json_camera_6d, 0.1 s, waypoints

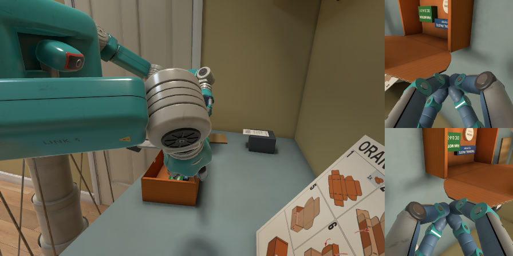R -3 78 407, 7 46 89, 76 -60 25, 0, tips 0 -7 122, 9 0 123, 0 4 121, -9 0 123. L 43 -44 799, -9 88 -46, -65 29 70, 5, tips 0 9 121, 5 0 124, 0 -9 122, -7 0 122. Base. Camera 373, 2 -95 -30
{"right": {"position": [-0.003, 0.078, 0.407], "rotation": [-0.642, -0.658, 0.393, 0.763, -0.598, 0.246], "gripper": 0.000, "thumb": [0.000, -0.007, 0.122], "index": [0.009, 0.000, 0.123], "middle": [0.000, 0.004, 0.121], "ring": [-0.009, 0.000, 0.123]}, "left": {"position": [0.043, -0.044, 0.799], "rotation": [-0.750, -0.362, -0.553, -0.655, 0.293, 0.697], "gripper": 0.005, "thumb": [0.000, 0.009, 0.121], "index": [0.005, 0.000, 0.124], "middle": [0.000, -0.009, 0.122], "ring": [-0.007, 0.000, 0.122]}, "base": [0.000, 0.000, 0.000]}

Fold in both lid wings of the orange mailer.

{"right": {"position": [-0.002, 0.072, 0.428], "rotation": [-0.647, -0.651, 0.397, 0.759, -0.600, 0.252], "gripper": 0.000, "thumb": [0.000, -0.005, 0.121], "index": [0.004, 0.000, 0.121], "middle": [0.000, 0.001, 0.119], "ring": [-0.005, 0.000, 0.120]}, "left": {"position": [0.044, -0.036, 0.774], "rotation": [-0.750, -0.359, -0.555, -0.655, 0.292, 0.697], "gripper": 0.000, "thumb": [0.000, 0.008, 0.120], "index": [-0.002, 0.000, 0.120], "middle": [0.000, -0.004, 0.120], "ring": [-0.004, 0.000, 0.120]}, "base": [0.000, 0.000, 0.000]}
